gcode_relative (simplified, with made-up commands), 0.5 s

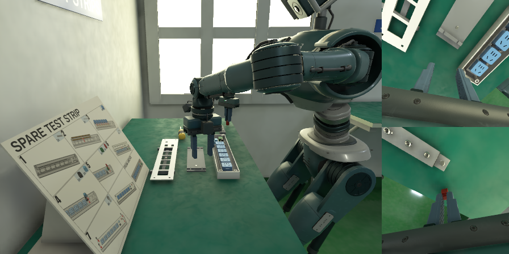R 253 -444 34, 0 0 -100, 70 -72 0, 8. L 420 151 87, 0 0 -100, -93 -36 1, 43. Base. Camera 453 887 402, 0 -96 -30, -100 0 0

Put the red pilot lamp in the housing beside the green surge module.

T1 G91 G1 X13.3 Y36.1 Z46.0 A0.0 B-0.1 C5.9 S0.0
